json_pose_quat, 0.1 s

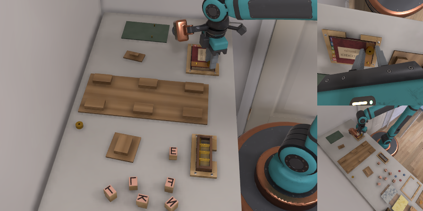R 304 -304 38, 0 0 -100, 2 100 0, 29. Camera 795 606 906, -22 -64 -73, -95 30 2
{"arm": {"position": [0.304, -0.304, 0.038], "rotation": [0.001, -0.012, -1.000, 0.001], "gripper": 0.029}}

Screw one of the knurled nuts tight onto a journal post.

{"arm": {"rotation": [0.001, 0.298, -0.955, 0.001]}}
